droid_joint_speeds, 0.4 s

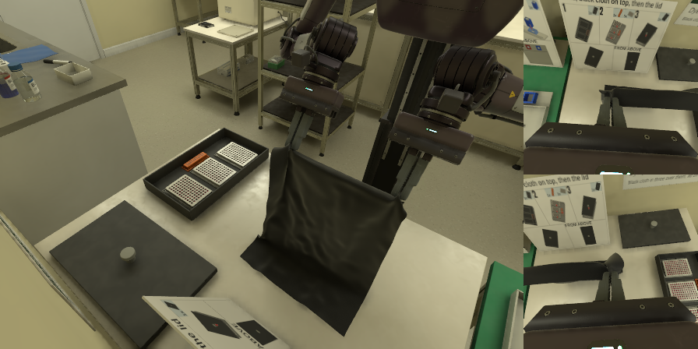R joints 4 25 -35 127 10 -87 32, 473 -109 307, 58 0 -82, 0 -100 0, 3. L joints 8 26 -43 126 37 -88 12, 475 112 308, 58 -1 -82, -1 -100 0, 3. Torso joints 925. Base. Camera 902 143 671, -58 -45 -67, -62 79 0

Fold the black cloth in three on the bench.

[-0.18, -0.25, 0.16, -0.28, -0.04, 0.10, -0.20, 1.00, -0.24, -0.32, 0.23, -0.29, 0.00, 0.10, -0.32, 0.95, 0.001, 0.000, 0.000, 0.000]
